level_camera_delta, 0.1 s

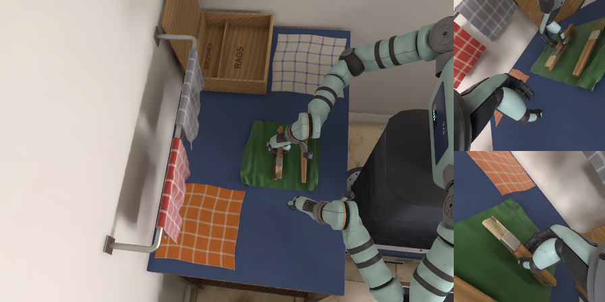R 59 1327 542, 8 100 -1, -99 8 10, 16, tips 13 24 104, 18 54 105, 4 54 105. L 115 1282 330, -7 100 5, 89 9 -45, 30, tips 13 -18 104, 18 -61 105, 3 -61 105. Base. Camera 1364, -8 92 38, 100 9 0

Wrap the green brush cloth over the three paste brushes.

R497501500500501497485t501510497i500494498m500497499 L500500500500500500501t500500500i500500500m500500500 B500500500
